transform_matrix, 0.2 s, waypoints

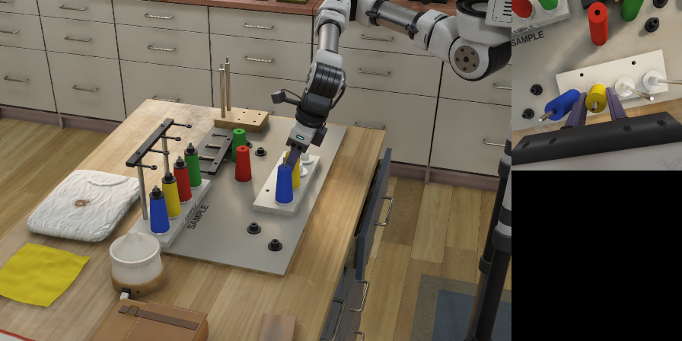R 603 220 90, 31 0 -95, 1 -100 0, 33. Base. Camera 234 1516 897, 28 -80 -52, -95 -33 -1
matrix: 0.952 0.013 0.305 0.603 0.013 -1.000 0.002 0.220 0.305 0.002 -0.952 0.090; gripper: 0.033
base: 0.000 0.000 0.000

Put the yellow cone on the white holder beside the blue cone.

matrix: 0.952 0.013 0.305 0.604 0.013 -1.000 0.002 0.219 0.305 0.002 -0.952 0.090; gripper: 0.048
